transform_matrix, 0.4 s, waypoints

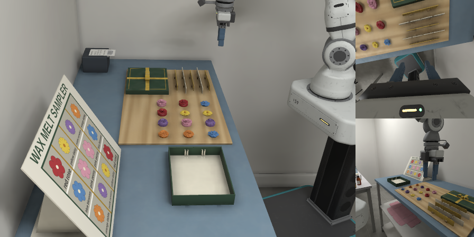R 359 -325 222, 0 0 -100, -44 -90 0, 53. Base. Camera 1108 925 721, -36 -78 -51, -92 40 4
matrix: 0.899 -0.438 -0.004 0.359 -0.438 -0.899 0.002 -0.325 -0.004 0.000 -1.000 0.222; gripper: 0.053
base: 0.000 0.000 0.000

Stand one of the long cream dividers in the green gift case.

matrix: 0.614 -0.789 -0.006 0.414 -0.789 -0.614 -0.001 -0.371 -0.003 0.005 -1.000 0.206; gripper: 0.020
